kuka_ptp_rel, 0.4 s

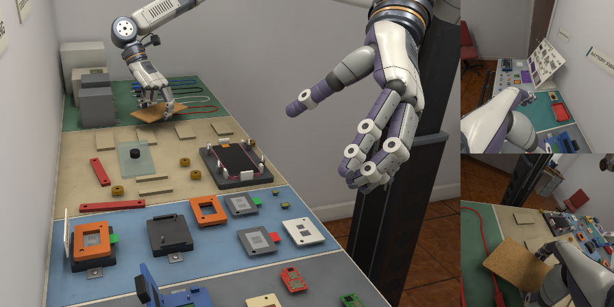R joints 43 49 -65 65 102 -80 -121, 467 -343 48, 6 0 -100, -55 84 -4, 71, tips 15 5 124, 23 90 125, 7 90 126, -10 41 56, -21 41 51. L joints -20 64 8 138 15 -89 142, 447 428 306, 70 -12 -70, -3 -99 13, 96, tips 15 12 123, 21 -106 124, 4 -106 125, -13 -107 122, -28 -104 102. Torso joints 898. Base. Camera 674 750 480, -33 -83 -46, -93 36 3

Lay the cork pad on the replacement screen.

R: PTP_REL {A1 0.54, A2 -0.89, A3 -1.53, A4 10.49, A5 -3.24, A6 -2.42, A7 4.32}
R: GRIP(56.1)
L: PTP_REL {A1 -0.08, A2 -0.01, A3 0.09, A4 -0.02, A5 0.02, A6 0.05, A7 -0.02}
